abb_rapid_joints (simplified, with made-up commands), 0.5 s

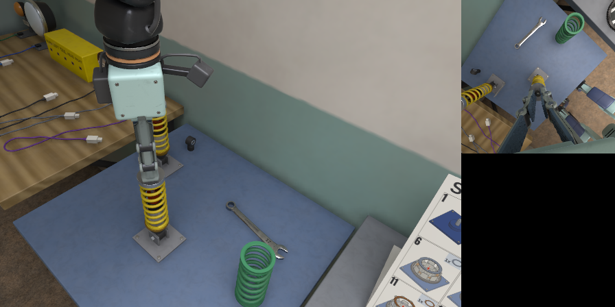R joints 9 19 6 115 -2 46 38, 455 -30 205, 0 0 -100, -64 -76 0, 13. Torso joints 250. Base. Camera 214 -333 569, 63 40 -66, 58 -81 6
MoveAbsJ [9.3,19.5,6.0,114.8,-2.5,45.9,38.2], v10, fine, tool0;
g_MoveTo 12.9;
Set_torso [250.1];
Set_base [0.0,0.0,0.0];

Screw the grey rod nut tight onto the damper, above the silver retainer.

MoveAbsJ [0.4,19.5,-4.4,114.8,2.4,45.7,95.5], v100, fine, tool0;
g_MoveTo 8.2;
Set_base [-0.2,0.0,0.0];
